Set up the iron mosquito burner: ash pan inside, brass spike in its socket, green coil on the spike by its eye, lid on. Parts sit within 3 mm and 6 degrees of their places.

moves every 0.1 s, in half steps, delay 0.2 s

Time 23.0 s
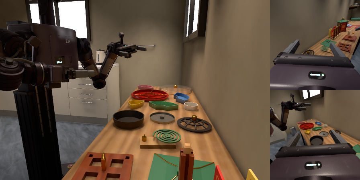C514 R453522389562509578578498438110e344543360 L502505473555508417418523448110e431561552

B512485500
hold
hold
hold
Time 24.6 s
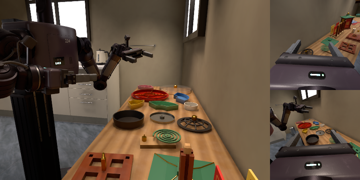C514 R457523379562509578578499438110e347543351 L511517460559521422419518444085e435560544

L531576490519482527469e540486497
L529576491517484527500e544480500
L527576492519484527500e551466516
L527576492519484527500e557452524
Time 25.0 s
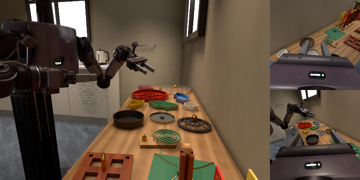C514 R457523379562509578578499438110e347543351 L520536457561546435425508435040e443557544

L526576495517484527500e561448518
L523576494517484527500e561452503
L522578494519484527500e560458488
L522578494519484527500e560464477
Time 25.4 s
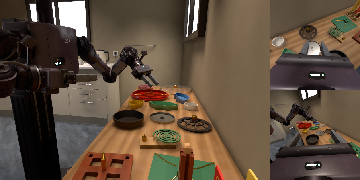C514 R457522379562509578578499438110e347543351 L526554455556566450432503427040e456546548

L518578496517484527500e556468468
L515578495517484527500e550470461
L514576496516484526500e544472462
L512570497514488520500e536476468
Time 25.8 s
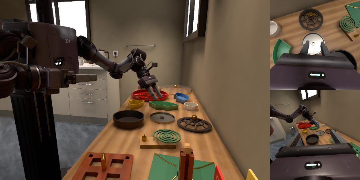C514 R457522379562509578578499438110e347543351 L530569454548581465440500420040e468539542

L510556498510494511500e523482483
L506538499e508494494
L502518499
hold
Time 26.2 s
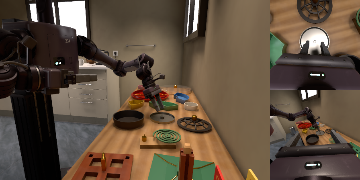C514 R457523378562509578578499438110e347543352 L533582453541587474445501416040e473535538

L498500501
hold
hold
hold
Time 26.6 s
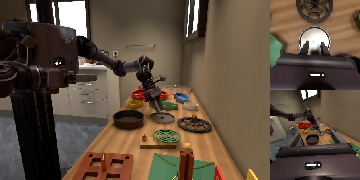C514 R457523379562509578578499438110e347544351 L533583453541587473445500416040e472536538

hold
hold
L497496503
hold
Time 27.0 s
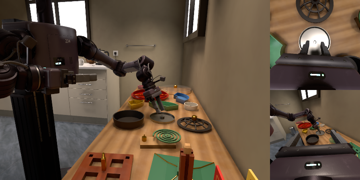C514 R457523379562509578578499438110e347544351 L533583453541587473445500416040e472536538

hold
hold
L507514497
L515528491498498501500
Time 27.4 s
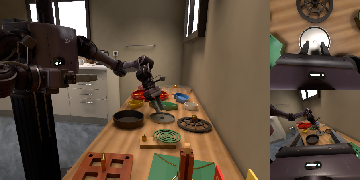C514 R457523379562509578578499438110e347544351 L532583454541587473445500416040e472535539

L512532492
L505526497
L500514500
hold
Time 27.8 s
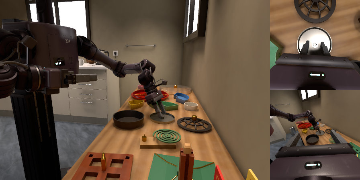C514 R457523378562509578578499438110e347544351 L535589452541587473446500416040e472537537

hold
L499500503500500500460
hold
hold
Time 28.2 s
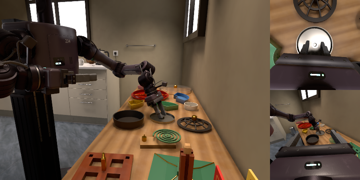C514 R456523379562509578578499438110e347544351 L535590452541587473446500416040e472537537

hold
hold
hold
hold
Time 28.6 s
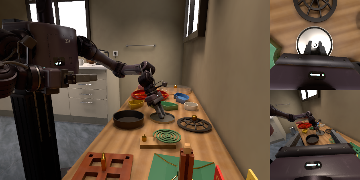C514 R457523379562509578578499438110e347544351 L535590452541587473446500416023e472537537

hold
L498478501
L496458500500502500500
L485436496500506500500
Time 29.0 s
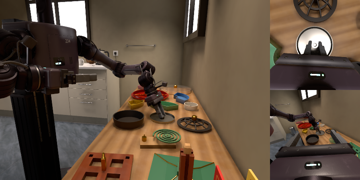C514 R457523379562509578578499438110e347544351 L535588452541587473446500416023e472537537

L468424493500512500500e523460502
L442438485500516500500e524446513
L417462479500518500500e519446518
L405482476500518500500e514454516
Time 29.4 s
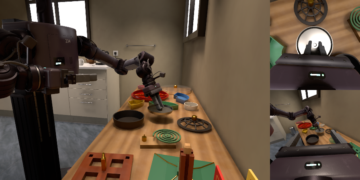C514 R457522379562509578578499438110e347543352 L528575450539587470439500421023e476529539

L402494475500516500500e513460509
L400500474501516502500e518456501
L402502475501518502500e518460496
L412506477500516500500e513482490
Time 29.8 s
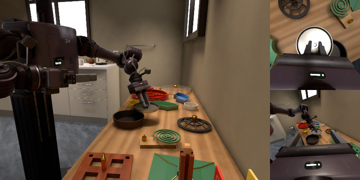C514 R456523379562509578578499438110e347543351 L507573444535587466430500429023e479519541

L425514482500514500500
L450520488
L473522495
L488514499498502501500
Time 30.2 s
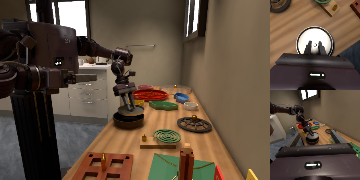C514 R456523378562509578578499438110e347543351 L492576439532587463423501436023e481519538

hold
hold
hold
L499514503
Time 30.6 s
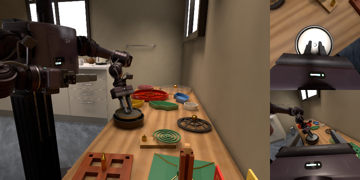C514 R457523379562509578578499438110e347543351 L490578439531587462423500437023e480520538

L499530503
L499538503
L499538503
L499528503
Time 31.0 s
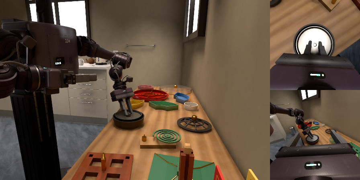C514 R457523378562509578578499438110e347543351 L490583439531587462423500437023e479522539

L499518503
L499508503
L498504501
L498500501
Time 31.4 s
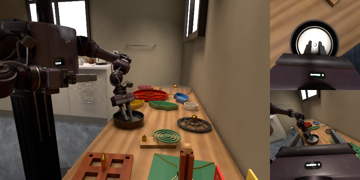C514 R457523379562509578578499438110e347543351 L490588439531587462423500437023e478524540

hold
hold
L499498503500500500511
hold
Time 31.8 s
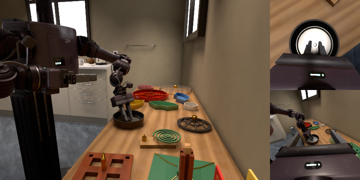C514 R457523379562509578578499438110e347543351 L490588439531587462423500437023e478524540

hold
hold
hold
hold
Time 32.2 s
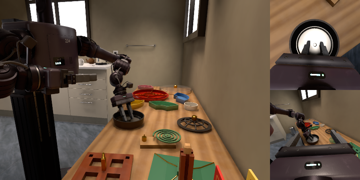C514 R457523379562509578578499438110e347543351 L490588439531587462423500437034e478524540

hold
hold
L499484503
L500468500500500500496
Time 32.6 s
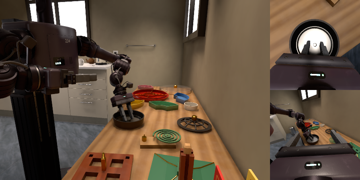C514 R457523379562509578578499438110e347543351 L490588439531587462423500437034e478524540

L503448492500498500500
L505436478500496500500
L516446449500492500500e541458426
L527466419500490500500e547440401
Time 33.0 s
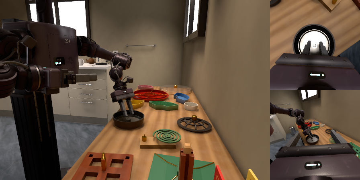C514 R457522379562509578578499438110e347543351 L491578436532587462424500436030e481521536

L532484403499488498500e539442394
L532494402499488498500e522462391
L532498403499488498500
L532498403499488498500
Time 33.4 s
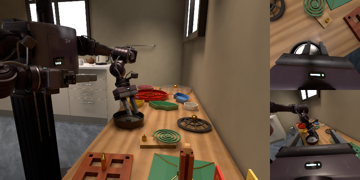C514 R457523378562509578578499438110e347543351 L499574414536587465430500429030e489510513

L530502411499490498500
L526508422497492499500
L519512445497494499500
L512512468
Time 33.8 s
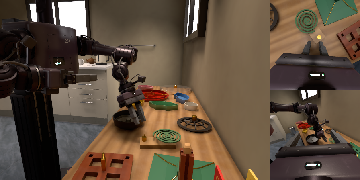C514 R457523378562509578578499438110e347543351 L505575397538587468435500424030e488509493

L505508487
L501504497
hold
hold
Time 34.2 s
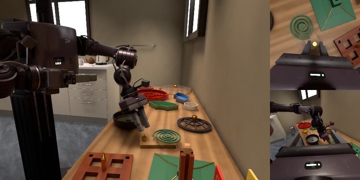C514 R457523379562509578578499438110e347544352 L507577392539586468436500423030e487510488

L502510499
L505524496
L504532498
L501534502
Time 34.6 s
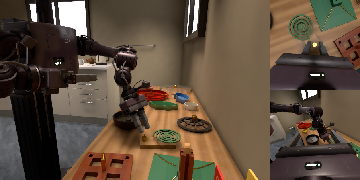C514 R456523378562509578578499438110e347544352 L508580391539586468436500423030e486511488

L499528503
L499520503
L498510501
hold
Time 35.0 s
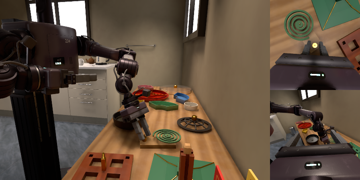C514 R457523378562509578578499438110e347543352 L508586391539586468436500423030e486514488

hold
L499498503500500500470
hold
hold
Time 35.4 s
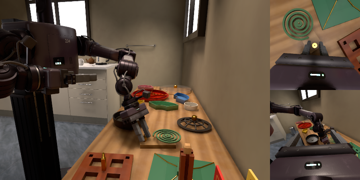C514 R456523378562509578578499438110e347543352 L508587391539586468436500423030e486514488

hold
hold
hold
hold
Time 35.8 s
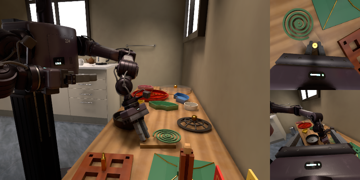C514 R457523378562509578578499438110e347543352 L508587391539586468436500423016e486514487

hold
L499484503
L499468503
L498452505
